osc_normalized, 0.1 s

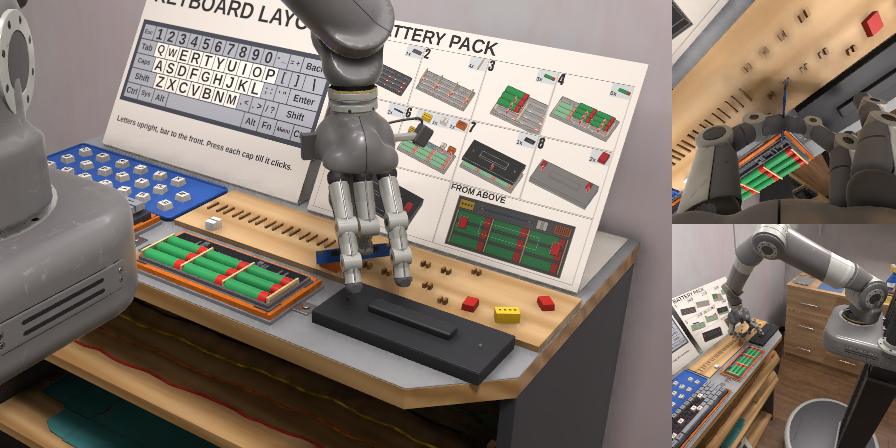R 608 3 49, -8 -10 -99, -66 -74 13, 0, tips 0 -11 158, 30 98 175, 0 8 160, -30 101 174. Base. Camera -289 -550 589, 76 49 -43, 55 -83 2

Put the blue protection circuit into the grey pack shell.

[-0.057, 0.156, -0.003, -0.005, 0.000, -0.223, 1.00, 0.000, 0.000, 0.000, 0.000, 0.000, 0.000, 0.000, 0.000, 0.000, 0.000, 0.000, 0.000, 0.000, 0.000, 0.000]
